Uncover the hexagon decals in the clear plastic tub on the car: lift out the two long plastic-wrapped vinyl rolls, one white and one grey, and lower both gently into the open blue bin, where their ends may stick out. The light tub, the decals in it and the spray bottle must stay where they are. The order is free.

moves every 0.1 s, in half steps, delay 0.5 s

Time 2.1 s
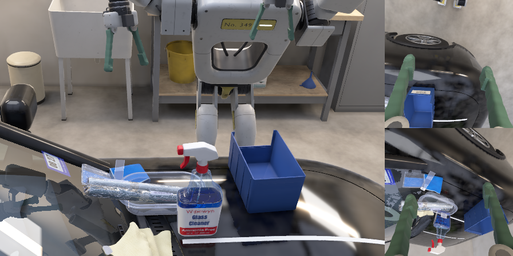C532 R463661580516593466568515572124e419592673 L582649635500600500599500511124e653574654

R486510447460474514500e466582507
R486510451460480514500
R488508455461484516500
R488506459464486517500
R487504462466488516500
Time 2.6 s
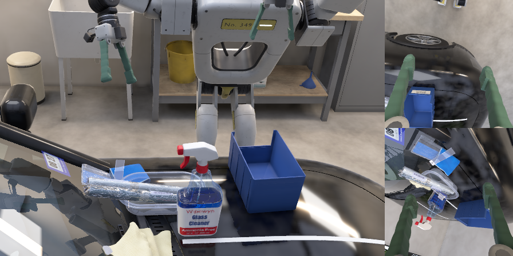C532 R459665564525578443539545580124e407611674 L582649635500600500599500511124e653574654

R486506465470492516500
R484506470473496517500
R485504474475498516500
R485504478476500515500
R485504483480500514500
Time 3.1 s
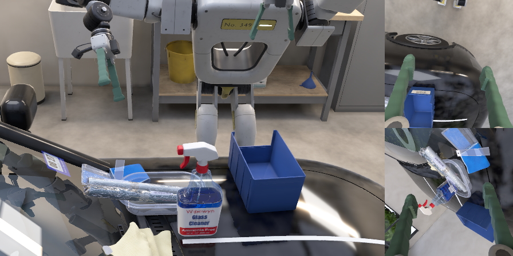C532 R455667552527559424517575564124e400631676 L582649635500600500599500511124e653574654

R486504484484502512500
R489504485487502510500
R491506491489502510500
R492504493492502506500
R494504496494502505500
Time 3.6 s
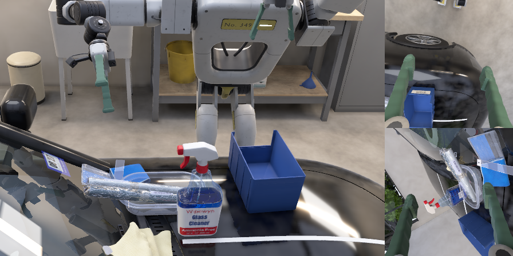C532 R451669545522544413502589545124e398650676 L582649635500600500599500511124e653574654

R496502497
R499502498498502501500
hold
hold
R502506490501500502487
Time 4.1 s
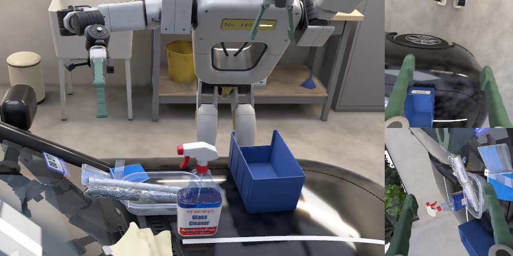C532 R449670542518536408495593536124e399660676 L582649635500600500599500511124e653574654

R501514479502500504500
R500516476501500506500e499388494
R500516476501500506464e508378485
R503522470503498507500e521382468
R507528464503498507500e532398450
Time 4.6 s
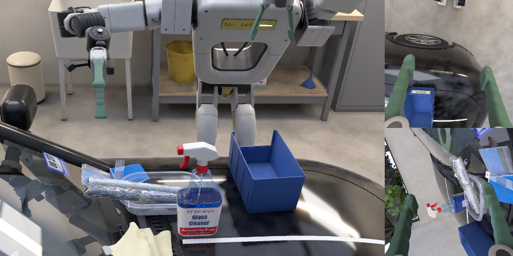C532 R448670541516535408494594534124e399661677 L582649635500600500599500511124e653574654

R506528460504500509500e535418444
R504528461504500509500e539434442
R504532452502498510476e549436431
R505542440504498514500e558448416
R508548428506498517475e562468407
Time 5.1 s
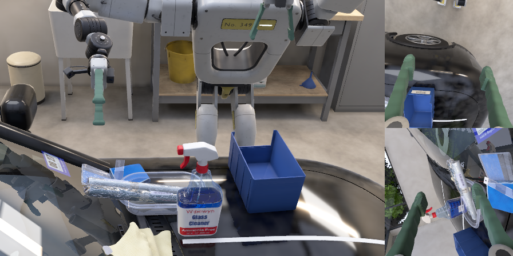C532 R449675534514538409488592536086e401634672 L582649635500600500599500511124e653574653

R507554421508498516500e565488403
R507554421507498514500
R508542437504500514500
R505528458502500510500
R500510480
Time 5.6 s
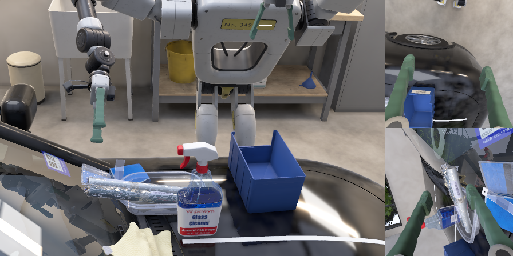C532 R450685520511543410478589540059e413615654 L582649635500600500599500511124e653574654

hold
R498500501
hold
hold
R500500500
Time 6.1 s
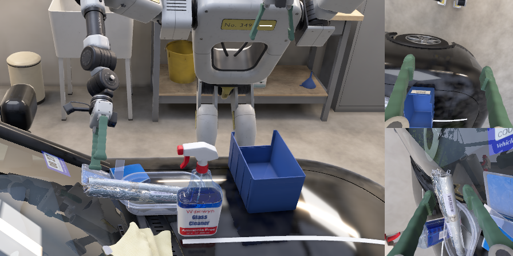C532 R452696504507548413468584544054e428615633 L582649635500600500599500511124e653574654

R502502495502498499500
R506508484505492496500
R512516470506486495497
R514524460506484493500
R516524459504486494500
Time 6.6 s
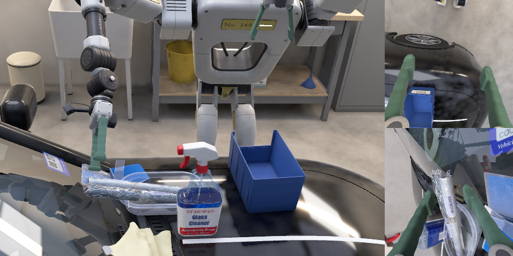C532 R452696503507548413468584544054e428615632 L582649635500600500599500511124e653574654

R513522465
R509516472
R506514475
R502510481
hold
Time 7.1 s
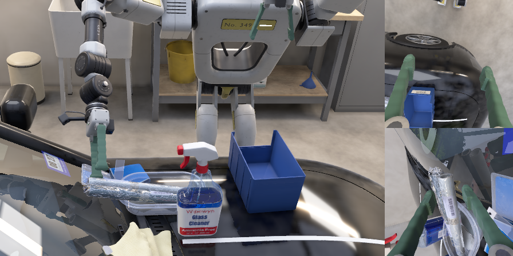C532 R455700497517551416467584544051e431619627 L582649635500600500599500511124e653574654

hold
R501498502500500500460
R501500502500500500460
R500500500500500500460
R499502498500500500460
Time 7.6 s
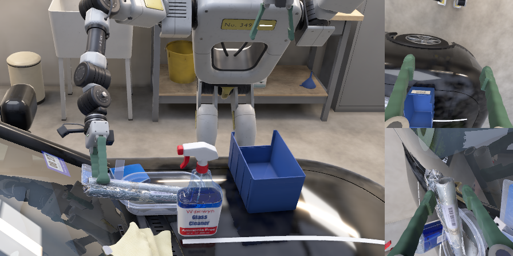C532 R456704490519551416467584544051e436625621 L582649635500600500599500511124e653574654

R499500498
R500500500
hold
hold
hold
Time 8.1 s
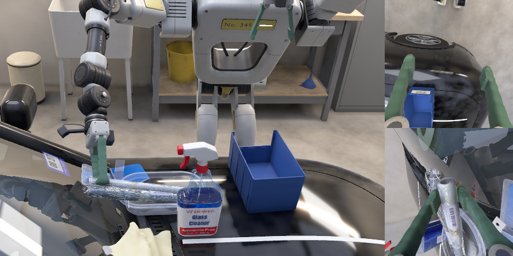C532 R456704490519551416467584544032e436625621 L582649635500600500599500511124e653574654

R501484502
R501466502499500503500
R502446504
R502434508
R500426515
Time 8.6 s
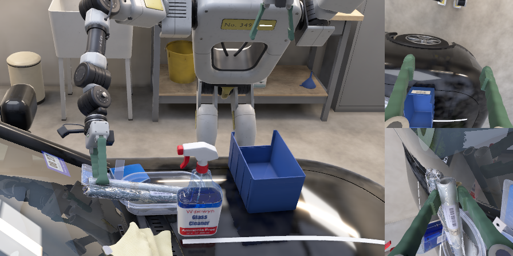C532 R456704490519551416467584544031e436625621 L582649635500600500599500511124e653574654

R502426523
R501434526
R501448526
R502462519
R501474513
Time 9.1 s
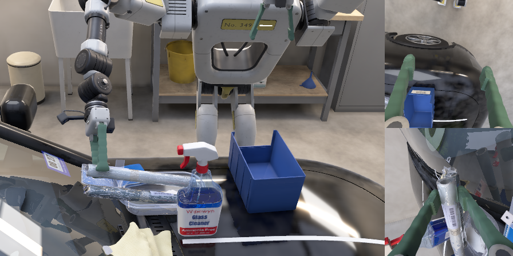C532 R457692491519551416466583543031e435619624 L582649635500600500599500511124e653574654

R501488506
hold
hold
R510500507504504494500
R520498515510508489500
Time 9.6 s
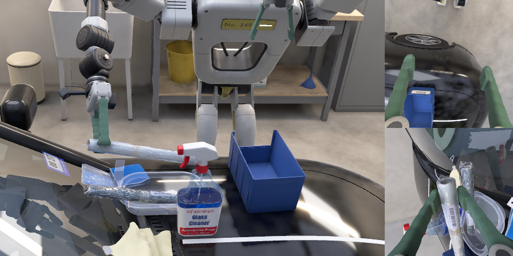C532 R457677497519551416466583543031e432609632 L582649635500600500599500511124e653574654

R533496522516510486500
R543496526518512483500
R549496530521514479500
R554500535525516477500
R555500536527516477500e516484497
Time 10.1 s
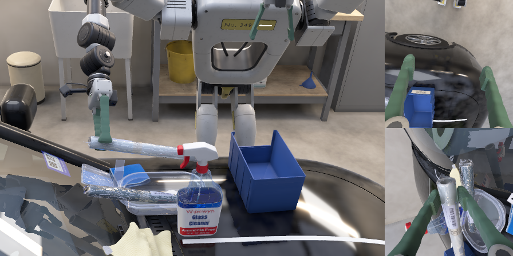C532 R458677499518552417469583546031e432608633 L582649635500600500599500511124e653574654

R555500538527516478500e514490496
R555498538527514478500
R557498537527514478500
R557500537527516478500e513498490
R557502537527516478500e509506487
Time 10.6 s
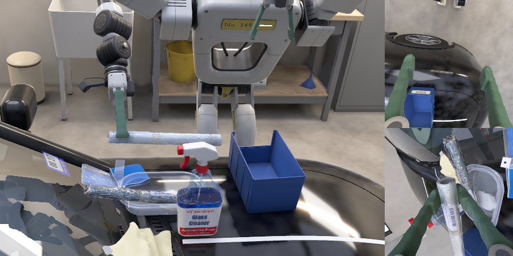C532 R471676507519564425491577563031e435602634 L582649635500600500599500511124e653574654

R555500536527514478500
R555500536527514478500
R555500536527516478500
R554500535527516478500
R551498534528516480500
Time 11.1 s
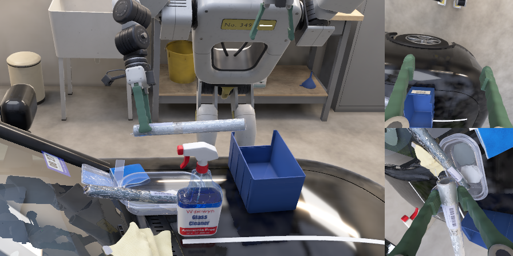C532 R486676517522576440515559580031e439600633 L582649635500600500599500511124e653574654

R549500534528514480500
R549500534528514480500
R548500533527516478500
R547500531526516481500
R547502531526516481500
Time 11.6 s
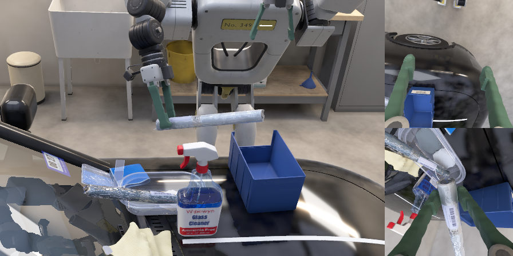C532 R500676527530585456537532587031e443599629 L582649635500600500599500511124e653574654

R549500530527516478500
R548500533527516478500
R548500533528514480500
R548500533526514481500
R550500532526516479500
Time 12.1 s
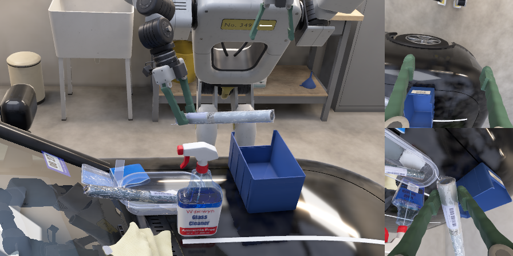C532 R514676535540587473553502585031e447600626 L582649635500600500599500511124e653574654

R551500534527516478500
R552502535527514478500
R554502535528514480500
R554502535528516480500
R556500535528516480500
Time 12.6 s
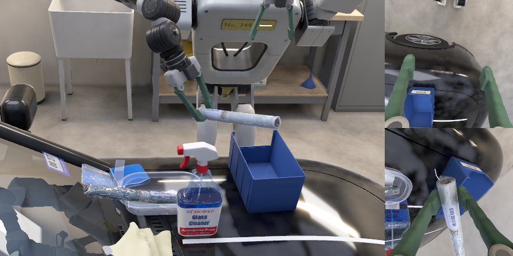C532 R527676544553584488563471572031e448605622 L582649635500600500599500511124e653574654

R556502535528514480500
R556502535528514480500
R557504537528514480500
R557504537528514480500
R556504535527516483500
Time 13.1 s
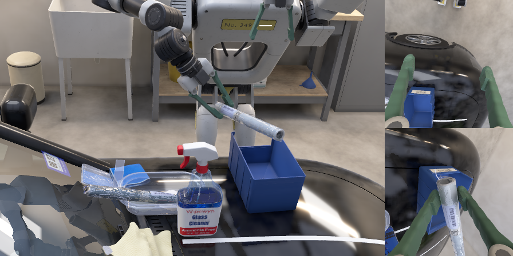C532 R541677553566575500565443550031e446613619 L582649635500600500599500511124e653574654

R554504535527514483500
R547504531524512485500
R539504526520510486500
R528502518515508491500
R519502513510506493500
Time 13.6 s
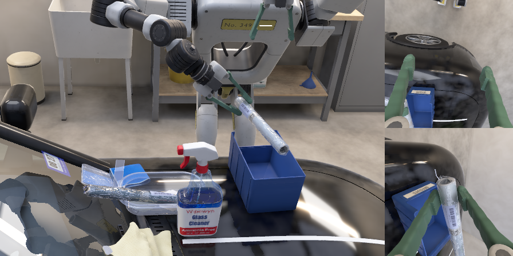C532 R557678563578562509559423523031e444625615 L582649635500600500599500511124e653574654

R510500507505504496500
R504500503
hold
hold
R503520496504498503500
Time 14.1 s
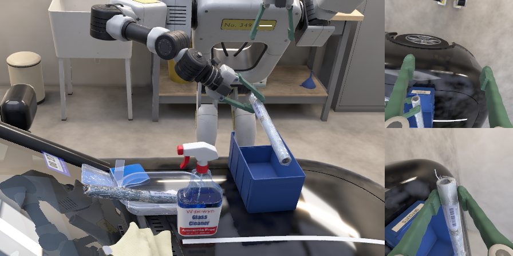C532 R568679570585551511551414501031e442635614 L582649635500600500599500511124e653574654

R506544493511498504500
R510564489515500504500
R510574484515502504500
R511566482513500505500
R509552482511500504500
R508536485505502502500
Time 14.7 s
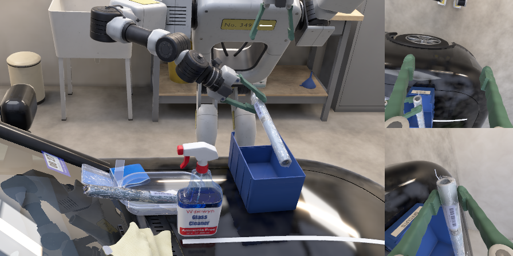C532 R569681570586550512551414498031e443637613 L582649635500600500599500511124e653574654

R506524489503502501514
R501512493503500501500
hold
hold
hold
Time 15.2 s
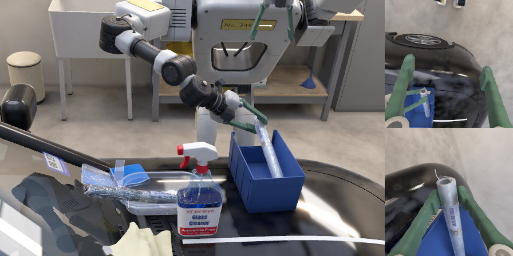C532 R571697566584551520554417487031e452644607 L582649635500600500599500511124e653574654

hold
hold
R500500500
hold
hold
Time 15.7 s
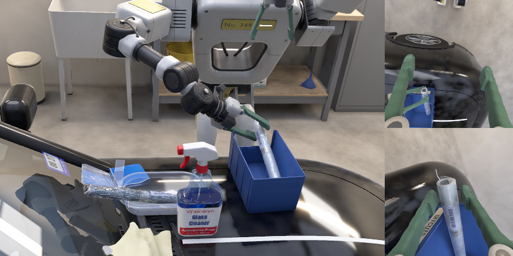C532 R572701565583551521554418485045e454645606 L582649635500600500599500511124e653574654

R480488494
R458476491496500500500
R435472497480498500500
R419476507464494504503
R414482505454492506500
R417486497449490508500
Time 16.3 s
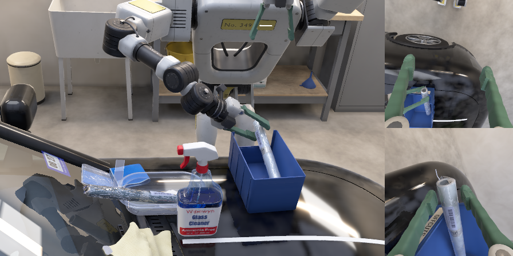C532 R572701565583551521555418485045e454645606 L582649635500600500599500511124e653574654

R419492487449488513500e448466544
R419492478450486515500e457472540
R417496473450486517500
R417494468450486517500
R418496466451486518503
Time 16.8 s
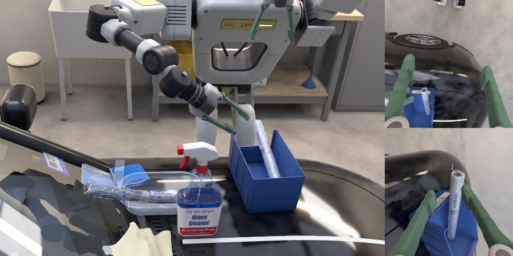C532 R552695564581558508557418511048e440637615 L582649635500600500599500511124e653574654

R420496462453486522500
R421498458454484524500
R421498453455484526500
R422500451455484527500
R423498448456484529500
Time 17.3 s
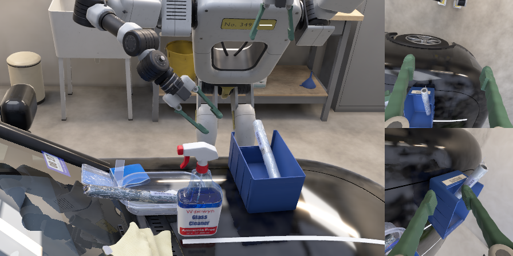C532 R530693558573567488562442553048e427630627 L582649635500600500599500511124e653574653

R424498447457482531500e493494512
R426500446461482534500
R427502443461484536500
R430500440461484536503
R430500440464484537500
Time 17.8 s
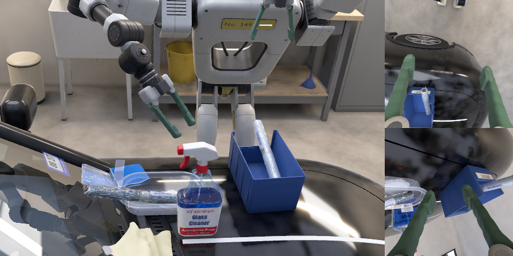C532 R509692545560573467560485578051e422625635 L582649635500600500599500511124e653574653

R432502439466484540500
R436502439467484542500
R437500437469484543500
R439500436472484544500
R444502436472484544500
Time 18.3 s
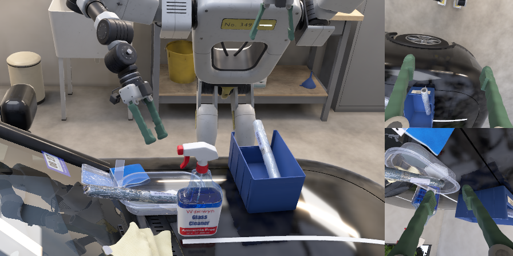C532 R489692530544574449543532584053e421623637 L582649635500600500599500511124e653574653

R448504436473486546500e522500476
R448504436475486547500e527502472
R453502438480488547500e531498472
R460502443483490543500
R473502455486492535500
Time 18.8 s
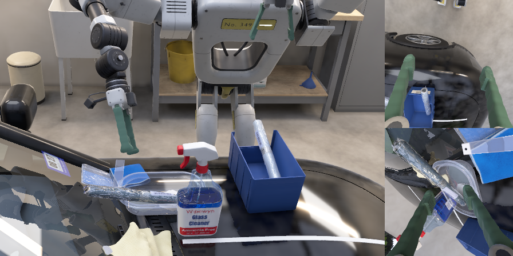C532 R472692513525571434510566575054e425619634 L582649635500600500599500511124e653574653

R482504471491494524500
R491502485494498511500
hold
hold
hold
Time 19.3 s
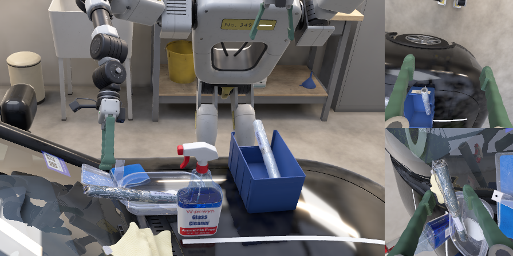C532 R459693497506564423472575560054e432619626 L582649635500600500599500511124e653574654

R502512486500500500497
R502524471500500500496
R502534462
R503534459
R503528463500500500500
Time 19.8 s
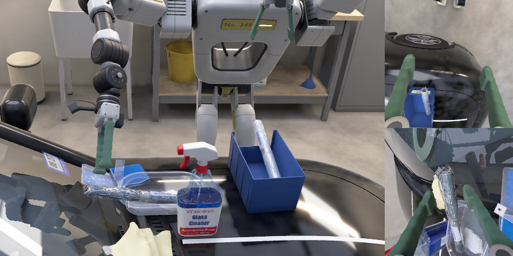C532 R457693494503562421465574557054e435619624 L582649635500600500599500511124e653574654

R502522471
R499518478
R500516482
R499510489
R500504496
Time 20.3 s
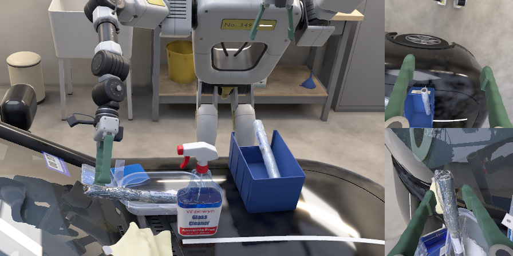C532 R458700486503562422465574557050e441624618 L582649635500600500599500511124e653574654

hold
R500500500500500500460
R500500500500500500460
R500500500500500500460
R500500500500500500460
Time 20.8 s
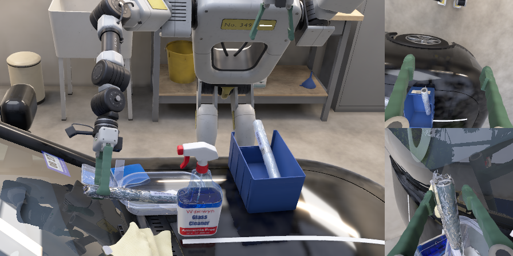C532 R458704481503562422465574557050e446629613 L582649635500600500599500511124e653574654

R500500500500500500468
hold
hold
hold
R500484500
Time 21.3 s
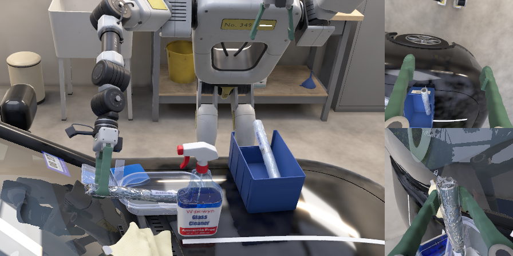C532 R458704481503562421465574557032e446630613 L582649635500600500599500511124e653574654

R498466501
R499446503
R502434508502500499500
R503426516
R504426522
R501434526
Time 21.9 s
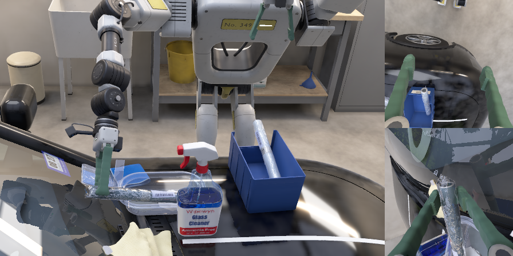C532 R458703481503562421465574557029e446629613 L582649635500600500599500511124e653574654

R500446524
R500462520
R501476513
R501488506
hold
